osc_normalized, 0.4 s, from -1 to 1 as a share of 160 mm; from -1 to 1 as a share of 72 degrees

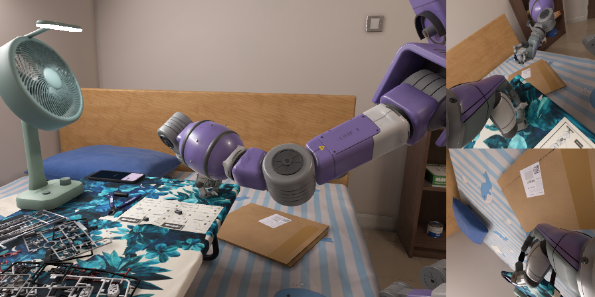R 574 234 226, 63 73 25, 29 7 -95, 15, tips 17 26 107, 17 67 108, 6 44 68, -10 41 60. L 498 464 215, -6 -4 -100, -50 87 0, 0, tips 18 -35 106, 19 -57 107, 7 -43 68, -10 -40 60. Camera -267 903 563, 82 -51 -24, -53 -85 1

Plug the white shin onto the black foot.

[0.000, 0.000, 0.000, 0.000, 0.000, 0.000, 0.78, 0.000, 0.000, 0.000, 0.000, 0.000, 0.000, 0.000, 0.000, 0.000, 0.000, 0.000, 0.000, 0.000, 0.000, 0.049, 0.000, 0.000, 0.000, 1.00, 0.000, 0.000, 0.000, 0.000, 0.000, 0.000, 0.000, 0.000, -0.011, 0.000, -0.006, -0.002]
